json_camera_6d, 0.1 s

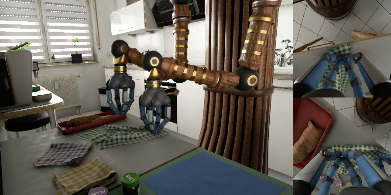R -119 63 933, 0 99 17, 44 15 -88, 7, tips 0 -13 179, 13 0 179, 0 13 179, -13 0 179. L 38 133 842, 5 97 22, 94 3 -35, 6, tips 0 13 179, 12 0 180, 0 -13 180, -13 0 179. Base. Camera 1100, -5 -97 -22
{"right": {"position": [-0.119, 0.063, 0.933], "rotation": [0.896, -0.072, 0.438, 0.444, 0.154, -0.883], "gripper": 0.007, "thumb": [0.000, -0.013, 0.179], "index": [0.013, 0.000, 0.179], "middle": [0.000, 0.013, 0.179], "ring": [-0.013, 0.000, 0.179]}, "left": {"position": [0.038, 0.133, 0.842], "rotation": [0.347, -0.226, 0.910, 0.936, 0.030, -0.349], "gripper": 0.006, "thumb": [0.000, 0.013, 0.179], "index": [0.012, 0.000, 0.180], "middle": [0.000, -0.013, 0.180], "ring": [-0.013, 0.000, 0.179]}, "base": [0.000, 0.000, 0.000]}

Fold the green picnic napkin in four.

{"right": {"position": [-0.121, 0.064, 0.933], "rotation": [0.897, -0.045, 0.440, 0.443, 0.118, -0.889], "gripper": 0.031, "thumb": [0.000, -0.027, 0.179], "index": [0.026, 0.000, 0.179], "middle": [0.000, 0.026, 0.179], "ring": [-0.026, 0.000, 0.179]}, "left": {"position": [0.038, 0.133, 0.842], "rotation": [0.346, -0.225, 0.911, 0.937, 0.031, -0.348], "gripper": 0.004, "thumb": [0.000, 0.012, 0.179], "index": [0.011, 0.000, 0.179], "middle": [0.000, -0.012, 0.179], "ring": [-0.012, 0.000, 0.179]}, "base": [0.000, 0.000, 0.000]}
